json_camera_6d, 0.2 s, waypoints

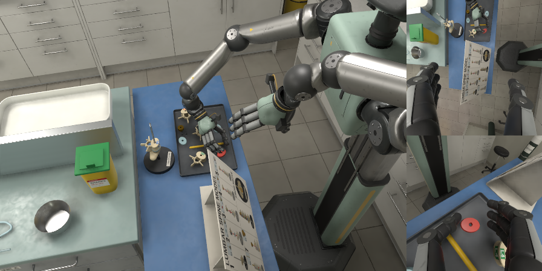R 81 45 1495, 57 81 9, -54 46 -71, 48, tips 0 -34 145, 23 32 147, 0 32 147, -23 32 147. L 152 -19 933, -24 39 89, 97 2 25, 126, tips 0 76 145, 23 -74 147, 0 -74 147, -23 -74 147. Base. Camera 1274, -4 -61 -79
{"right": {"position": [0.081, 0.045, 1.495], "rotation": [0.614, -0.359, -0.703, -0.542, 0.455, -0.706], "gripper": 0.048, "thumb": [0.000, -0.034, 0.145], "index": [0.023, 0.032, 0.147], "middle": [0.000, 0.032, 0.147], "ring": [-0.023, 0.032, 0.147]}, "left": {"position": [0.152, -0.019, 0.933], "rotation": [-0.079, -0.919, 0.387, 0.968, 0.021, 0.248], "gripper": 0.126, "thumb": [0.000, 0.076, 0.145], "index": [0.023, -0.074, 0.147], "middle": [0.000, -0.074, 0.147], "ring": [-0.023, -0.074, 0.147]}, "base": [0.000, 0.000, 0.000]}

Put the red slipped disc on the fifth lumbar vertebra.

{"right": {"position": [0.081, 0.048, 1.498], "rotation": [0.611, -0.351, -0.710, -0.552, 0.454, -0.699], "gripper": 0.047, "thumb": [0.000, -0.034, 0.145], "index": [0.023, 0.032, 0.146], "middle": [0.000, 0.032, 0.147], "ring": [-0.023, 0.032, 0.147]}, "left": {"position": [0.152, -0.020, 0.934], "rotation": [-0.078, -0.919, 0.387, 0.968, 0.022, 0.249], "gripper": 0.126, "thumb": [0.000, 0.076, 0.145], "index": [0.023, -0.074, 0.147], "middle": [0.000, -0.074, 0.147], "ring": [-0.023, -0.074, 0.147]}, "base": [0.000, 0.000, 0.000]}
